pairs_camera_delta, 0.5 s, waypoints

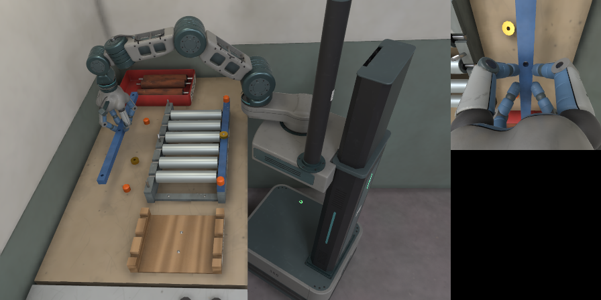R -374 -93 1272, 5 70 71, -67 -50 54, 32, tips 0 -26 155, 25 0 156, 0 25 156, -26 0 156. Base. Camera 933, -5 -70 -71

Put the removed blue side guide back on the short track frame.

position x=+89 y=-17 z=-18 rotation rx=-0.1 ry=+0.1 rz=-0.1 grip=-15 thumb thumb_x=+0 thumb_y=+24 thumb_z=-13 index index_x=-39 index_y=+0 index_z=-26 middle middle_x=+0 middle_y=-39 middle_z=-26 ring ring_x=+38 ring_y=+0 ring_z=-25 | base forward=+0 left=+0 turn_left=+0.0
